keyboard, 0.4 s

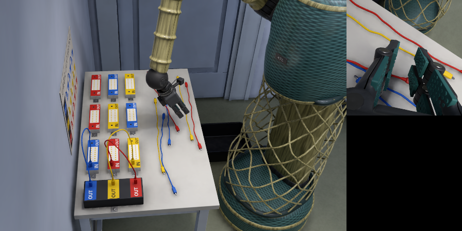R 84 1139 1274, 45 87 21, 39 1 -92, 26. Camera 1219, 3 68 74, 100 -4 0

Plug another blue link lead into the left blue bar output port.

> a5 r1 s83 i2 e23 l9
